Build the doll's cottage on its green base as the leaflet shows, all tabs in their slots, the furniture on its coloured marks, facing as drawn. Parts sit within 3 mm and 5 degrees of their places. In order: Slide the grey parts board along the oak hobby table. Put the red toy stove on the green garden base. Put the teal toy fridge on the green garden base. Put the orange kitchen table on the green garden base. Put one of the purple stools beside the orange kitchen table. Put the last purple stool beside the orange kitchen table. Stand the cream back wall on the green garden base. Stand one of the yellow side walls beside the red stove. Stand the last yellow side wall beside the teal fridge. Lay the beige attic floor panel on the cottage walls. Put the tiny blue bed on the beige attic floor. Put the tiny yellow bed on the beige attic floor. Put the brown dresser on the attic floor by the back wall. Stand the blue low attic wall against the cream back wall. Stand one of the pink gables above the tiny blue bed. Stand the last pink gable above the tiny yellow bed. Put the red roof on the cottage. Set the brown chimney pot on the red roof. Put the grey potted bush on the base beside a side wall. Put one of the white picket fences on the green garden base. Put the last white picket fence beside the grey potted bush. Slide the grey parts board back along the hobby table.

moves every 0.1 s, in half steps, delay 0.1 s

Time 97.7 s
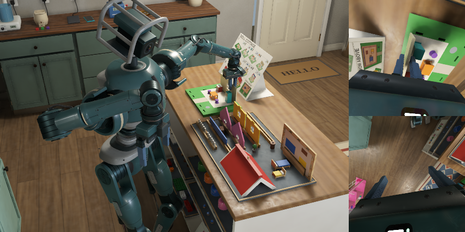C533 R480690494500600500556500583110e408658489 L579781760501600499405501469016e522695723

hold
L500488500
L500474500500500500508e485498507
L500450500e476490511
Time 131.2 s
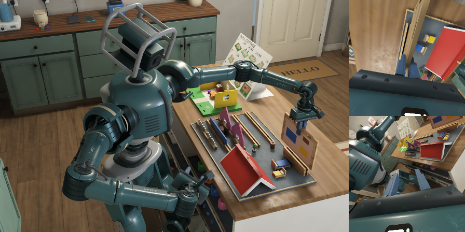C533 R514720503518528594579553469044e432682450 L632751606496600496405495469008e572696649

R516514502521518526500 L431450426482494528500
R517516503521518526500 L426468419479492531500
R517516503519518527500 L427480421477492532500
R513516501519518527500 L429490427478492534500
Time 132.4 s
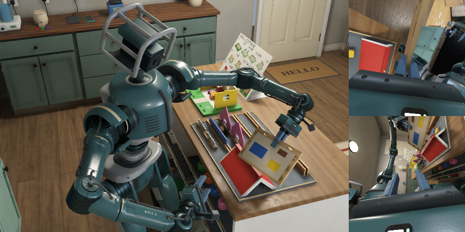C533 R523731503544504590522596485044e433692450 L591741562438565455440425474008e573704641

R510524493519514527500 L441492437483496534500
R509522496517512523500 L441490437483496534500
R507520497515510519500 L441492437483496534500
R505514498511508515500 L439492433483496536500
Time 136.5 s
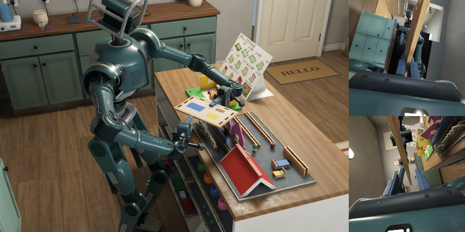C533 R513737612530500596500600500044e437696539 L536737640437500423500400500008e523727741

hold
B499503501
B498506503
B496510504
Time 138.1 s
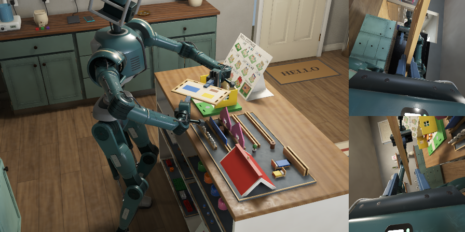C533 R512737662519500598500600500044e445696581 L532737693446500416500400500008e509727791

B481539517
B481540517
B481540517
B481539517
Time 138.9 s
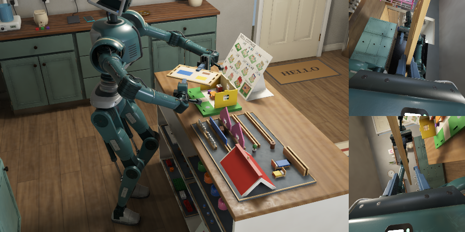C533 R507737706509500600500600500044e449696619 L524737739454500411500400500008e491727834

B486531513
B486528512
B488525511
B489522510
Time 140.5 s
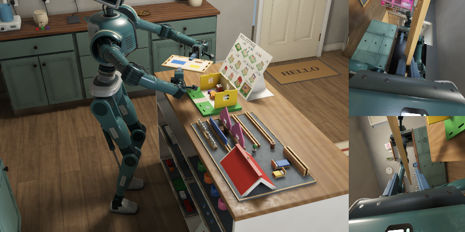C533 R503737734503500600500600500044e449696643 L518737767460500409500400500008e479727860

R516500541
R522502554500502500490
R523500555
R521500547
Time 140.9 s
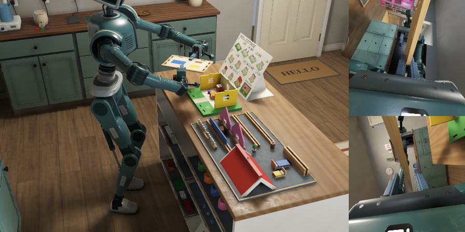C533 R507737744504500600500600500033e456698647 L518737767460500409500400500008e479727860

R516500535500500500500
R510500522
R505500511
R502500504
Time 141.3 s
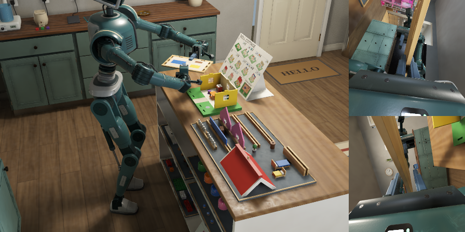C533 R509737749503500600500600500034e460699650 L518737767460500409500400500008e479727860

hold
R500500500500500500466
hold
hold
hold
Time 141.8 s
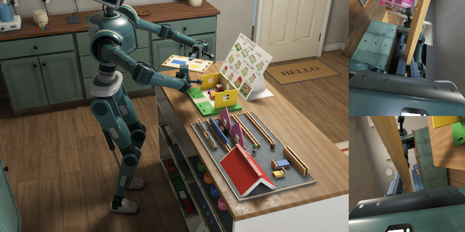C533 R510737749504500600500600500019e460699650 L518737767460500409500400500008e479727860

hold
hold
hold
R499504498498500501500
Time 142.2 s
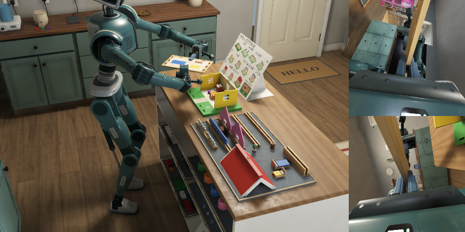C533 R510737749503499600500600501008e460699650 L518737767460500409500400500008e479727860

hold
R500504500
hold
L500498500500500500520
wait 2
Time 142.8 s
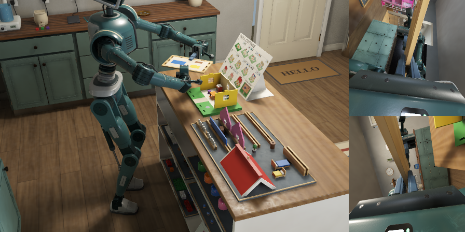C533 R510737749504499600500600501008e460699650 L518737767460501409500400500018e479727860

hold
hold
hold
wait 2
L507500515
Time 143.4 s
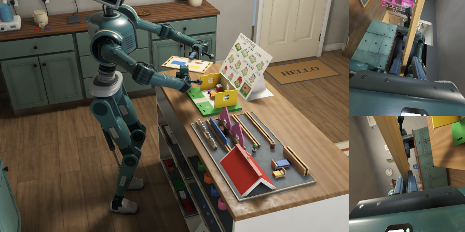C533 R510737749503500600500600500008e460699650 L518737767460500409500400500028e479727860

R500500500 L514500531
R503512503502504499500e503500503 L526500556
R511526504502506499500e509516509 L531500574
R519548509500512500500e511534515 L531498574505496502500
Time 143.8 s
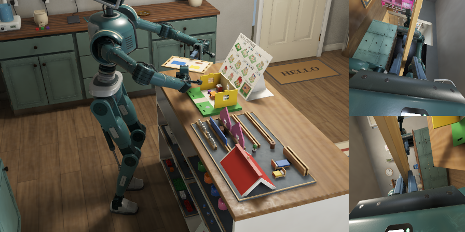C533 R510739750505499600500600501008e461700651 L521737775460500409500400500028e479725862

R528574509496518502500 L528492562514492502500
R536578517499522498500 L517492536524488504500
R544576520499524498500 L507492516528484505500
R552550523499530498500 L503492507531482506500
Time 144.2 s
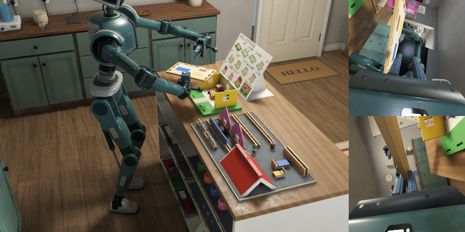C533 R517753753518500598500600500008e463712656 L526736786466511407503401488028e477719869

R557522525500534500500 L506490508533482505500
R559508524500536500500 L504488509533482505500
R560506526501536497500e492552521 L504490509534480507500
R560504526501536497500 L504490509534480507500
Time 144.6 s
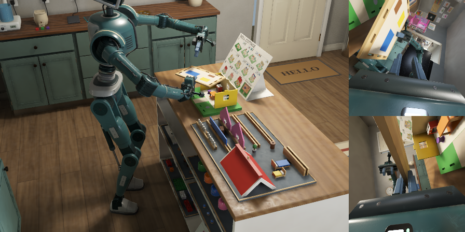C533 R529759757542501591500600500008e462723660 L527734787478532408509407465028e474711876

R560504526499536498500 L505490511531482506500
R559504524499536498500 L503492512531482506500
R556506523501534497500 L502498514533482505500
R548512520501530497500 L502504519533482505500
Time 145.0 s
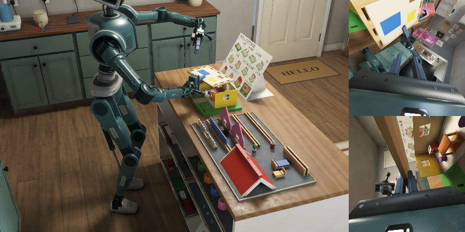C533 R543761763566500575500600499008e457740669 L528732790490555417521420444028e473702880

R542516514501526497500 L503510521533482505500
R531514510501518497500 L502514523534482507500
R519508507500512500500 L503514525534482507500
L501516526534484507500
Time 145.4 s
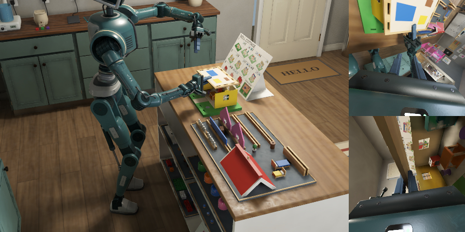C533 R549764765575500566501600499008e451752681 L528734794496571430531434432028e473696881

R503500501 L500516524531484506500
L500516524531482506500
R502498499501500497500 L501516526533482505500
L501514526533482505500
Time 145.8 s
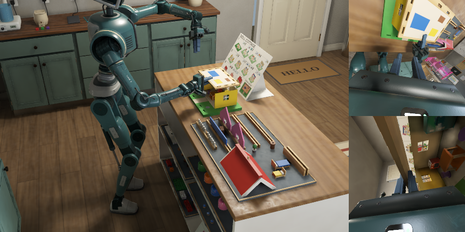C533 R550765765576501565500600499008e451753682 L529738800501585448543452423028e474691879

L501514526534482507500e513472485
L499514527534482507500e514470483
L500514529533482505500
L500514529533482505500
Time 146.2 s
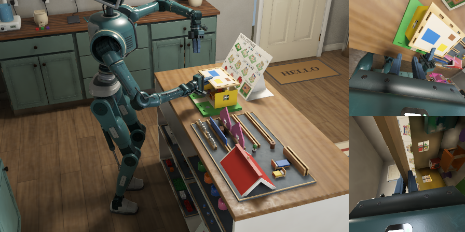C533 R550765765576500565500600499008e451753682 L529741806503596473556476421028e477685876

L499512527533482505500
L499510522528484505500
L500508520524488504500
L500506515517492503500
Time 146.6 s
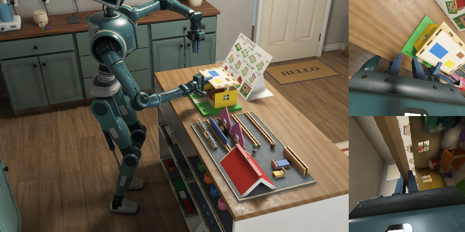C533 R550764765576500565501600499008e451753682 L529743811502600492565493425028e480682872

L498504510512494501500
L498502505
L498500501503498501500
L500500500
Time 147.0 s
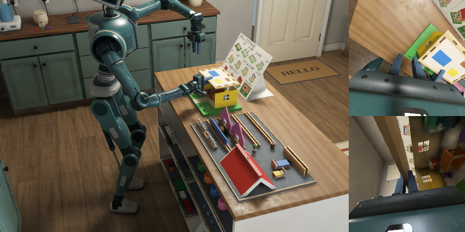C533 R550764765576500565501600499008e451753682 L529744812501600499568499427028e481682870

hold
hold
hold
R501508497503504501500
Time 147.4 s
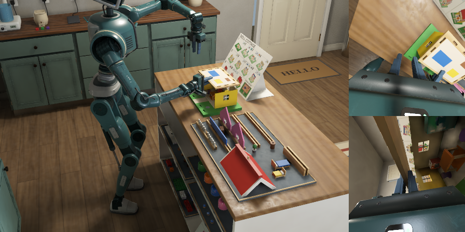C533 R550764765576500565501600499008e451753682 L529744812501600500568499427028e481682870

R502518495504506500500
R501524497e507494501
R502522499e515486495
R502518499e512490497
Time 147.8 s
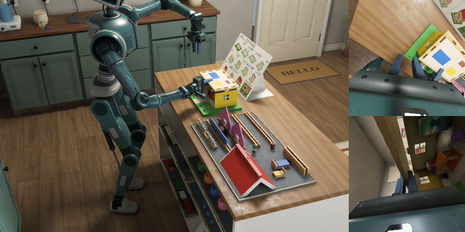C533 R551769765578499562500600501008e451753683 L529744812501600499568499427028e481681870

R500516500e506496499
R500512500e504498500
R499510498e503498501
R500506500e503498501
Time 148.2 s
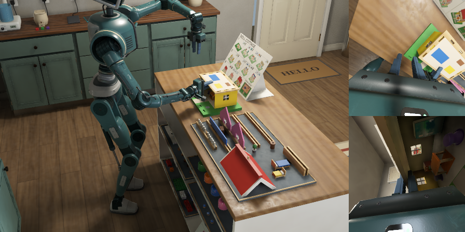C533 R551771764578499562501600502008e452752683 L529744812501600499568499427028e481682870

hold
hold
hold
R500504500500500500516
hold
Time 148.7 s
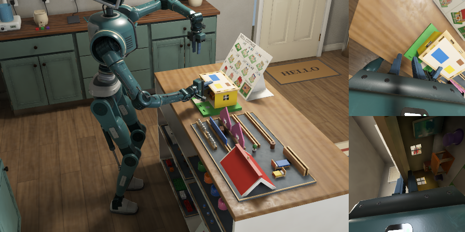C533 R551772764578499562500600502013e452752683 L529744812501600499568499427028e481682870

hold
R500500500
hold
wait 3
R487500495 L500494500
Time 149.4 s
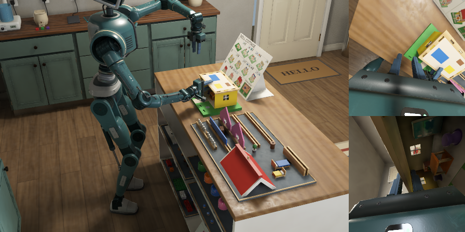C533 R551772765578499562501600502024e453752683 L529744812501600499568499427028e481682870

R469500490 L500490500500500500526
R444500484 L500488500
R429496473 L500488500
R435482448
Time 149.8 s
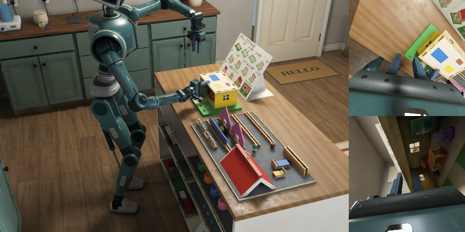C533 R542772762578499562500600501024e441756678 L529742812501600499568499427041e481681870

R455464424
R472452409
R481446405
R484444402
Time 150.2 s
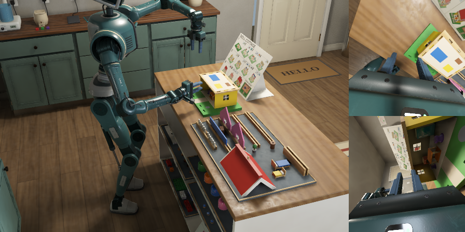C533 R533764746578499562500600501024e432749662 L529742812501600499568499427054e481681870

R484444402e489410408
R484446402501500502500e488400415
R485446404
R483446404
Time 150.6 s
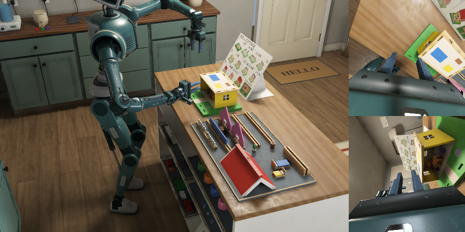C533 R530753725578499562500600501024e428730644 L529741812501600499568499427054e481680870

R484446402
R484446402
R486448405
R486454416
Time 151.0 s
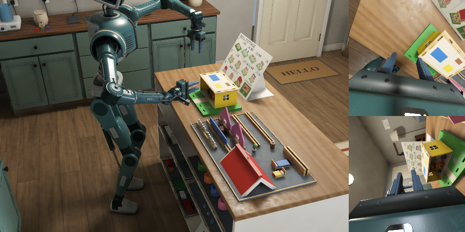C533 R526741705578499563500600501024e422710635 L529742812501600499568499427054e481681870

R489460428
R492472449
R494482468500502500500
R498492486
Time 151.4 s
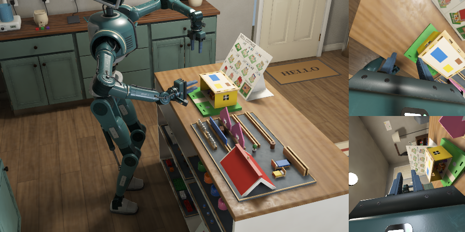C533 R523733691578499563500600501024e416701633 L529742812501600499568499427054e481681870

hold
R502500499
hold
hold
B501498499
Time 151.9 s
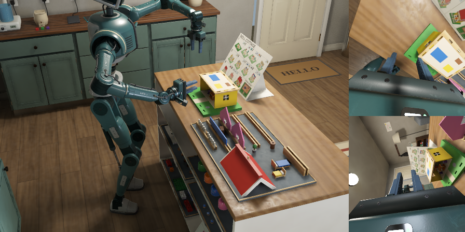C533 R523733690578499562500600501024e416701633 L529742812501600499568499427054e481680870

B503494497
B505490495
B507486493
B509482492
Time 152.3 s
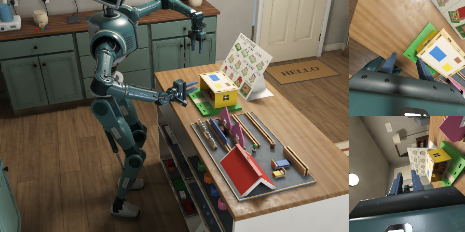C533 R524733686579499562500600501024e416701629 L530742808501600499568499426054e484681865

B511478490
B512474488
B513471486
B515469485
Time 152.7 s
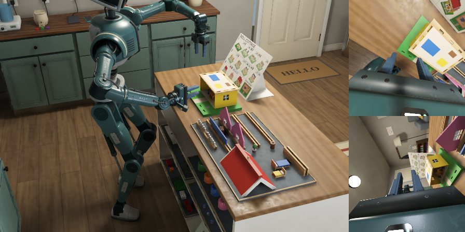C533 R525733670581499559500600501024e415701618 L536742792501600499565499424054e491681852

B516467484
B517464483
B517462482
B518461482
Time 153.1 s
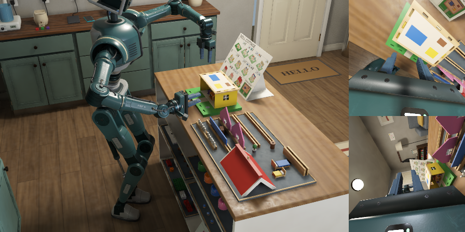C533 R526733652583499555500600501024e414701602 L542742773501600499562499421054e501681832

B518461481
B519461481
B519461481
B519461482
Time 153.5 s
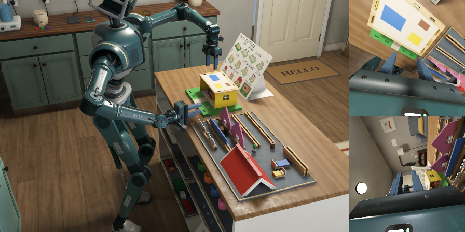C533 R526733628586499550500600501024e411701585 L549742748501600499557499418054e511680809

B518462482
B517463483
B516465484
B515468485
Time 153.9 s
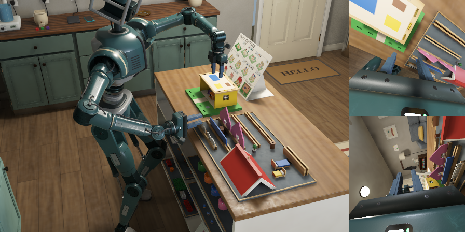C533 R524733602589499545500600501024e408701568 L554742721500600499552499415054e519680787

B514471485
B512474487
B511477489
B509480491
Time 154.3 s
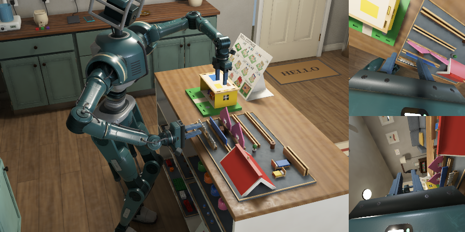C533 R522733586591499542500600501024e405701556 L557742703500600499549499413054e524680771

B508484493
B506489495
B504493496
hold
